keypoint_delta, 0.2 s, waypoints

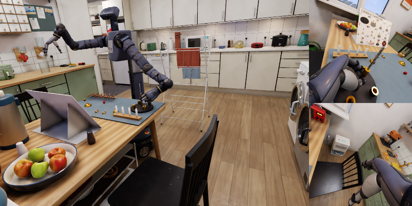R -873 83 1591, 0 100 0, -85 0 -53, 96, tips 15 -12 123, 21 106 124, 4 106 125, -13 107 122, -28 104 102. L -124 432 1241, -72 56 42, 48 -3 87, 9, tips 15 -34 124, 24 -58 125, 7 -58 125, -10 -43 56, -22 -42 51. Base. Camera 1270, -3 35 93, 100 7 0

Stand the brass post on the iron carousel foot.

R500500500 L503501507496502494496503484t500501500i500499500m500499500r500500500l500500500 B500500500
